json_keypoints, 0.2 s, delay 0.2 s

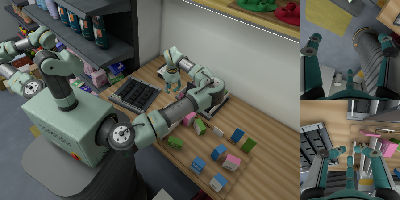R 521 -183 155, 8 -2 -100, -67 -75 -4, 24, tips 0 -20 147, 17 10 147, -18 10 147. L 272 401 205, 0 0 -100, 68 -74 0, 142, tips 0 82 147, 71 -41 147, -71 -41 147. Base. Camera -200 -450 929, 57 32 -75, 50 -87 1
{"right": {"points": [511.8, -180.2, 274.9, 536.1, -166.1, 156.2, 506.7, -199.0, 154.5], "thumb": [0.0, -19.7, 146.6], "index": [17.4, 9.9, 146.8], "middle": [-17.6, 10.4, 146.6]}, "left": {"points": [272.2, 400.7, 324.7, 327.2, 340.9, 204.9, 217.5, 460.2, 204.6], "thumb": [0.0, 81.9, 146.6], "index": [71.1, -41.1, 146.5], "middle": [-71.1, -41.1, 146.5]}, "base": [0.0, 0.0, 0.000]}

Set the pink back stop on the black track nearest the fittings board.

{"right": {"points": [535.6, -248.4, 274.5, 564.5, -236.6, 156.6, 534.5, -268.7, 154.2], "index": [17.0, 9.9, 146.0], "middle": [-17.1, 10.1, 147.2]}, "left": {"points": [272.5, 400.6, 324.7, 327.4, 340.9, 204.8, 217.7, 460.2, 204.7], "thumb": [0.0, 82.0, 146.6]}, "base": [0.1, 0.1, 0.000]}
